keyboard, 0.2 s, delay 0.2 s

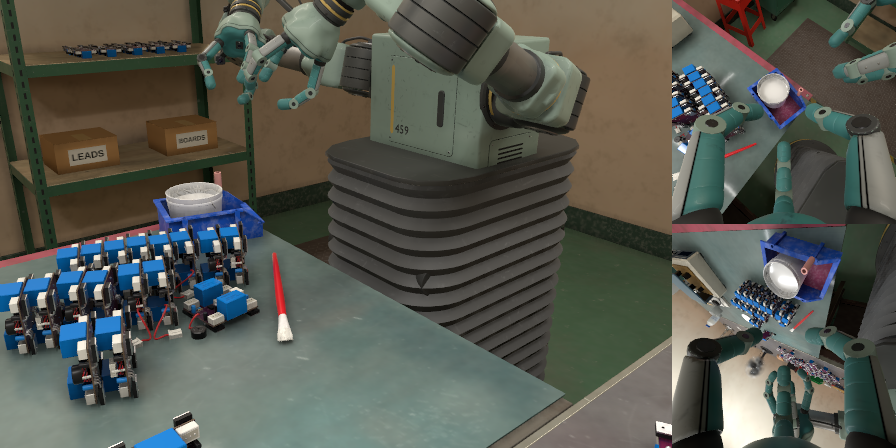R -186 163 1110, -8 70 -71, 99 15 3, 56, tips 0 -36 146, 31 18 146, -31 18 146. L -109 147 994, -64 74 19, -16 -37 92, 55, tips 0 36 147, 30 -18 147, -31 -18 146. Camera 410, 0 36 93, 100 0 0

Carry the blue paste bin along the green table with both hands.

R> f18 L> d1 f18
